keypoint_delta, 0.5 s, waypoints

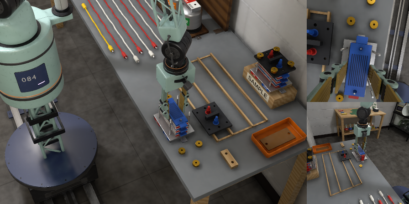R 70 1331 1119, 0 100 0, -90 0 -44, 56. Base. Camera 1428, -1 75 66, 100 1 0

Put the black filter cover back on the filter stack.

R500499500517501508483501492 B500500500
